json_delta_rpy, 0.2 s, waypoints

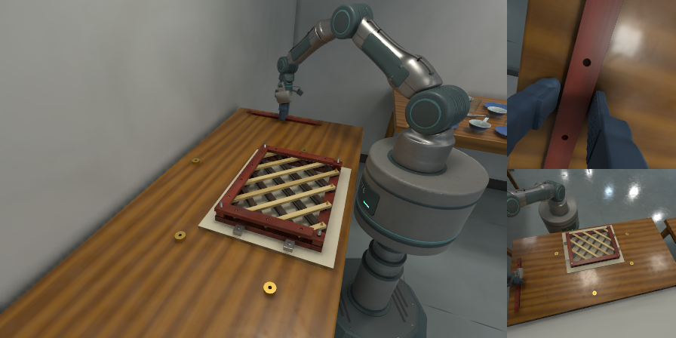R 395 -548 14, 4 12 -99, 39 91 13, 37. Base. Camera 585 742 576, -3 -83 -56, -100 3 2

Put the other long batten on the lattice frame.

{"arm": {"position": {"x": 0.1, "y": -0.1, "z": -0.7}, "rotation": {"roll": -0.1, "pitch": -0.5, "yaw": -0.5}, "grip": 0.24}, "base": {"forward": -0.6, "left": -1.1, "turn_left": 0.0}}
